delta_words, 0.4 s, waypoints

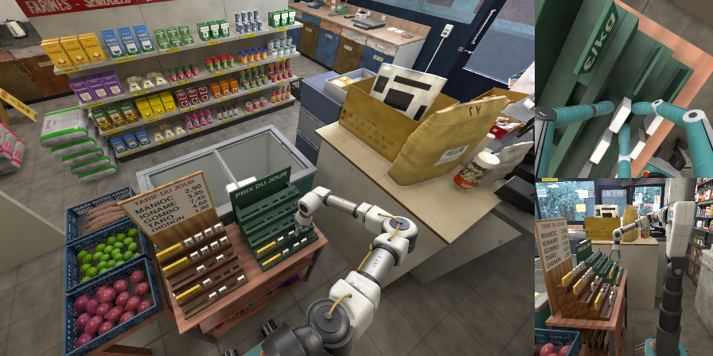R 168 1094 558, -4 100 6, 50 7 -86, 25, tips 0 -21 200, 15 10 200, -15 10 200. Base. Camera 1185, 0 76 65, 100 0 0

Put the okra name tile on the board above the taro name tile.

R left 15 up 46 near 9 open 4t500500500i503502500m497502500
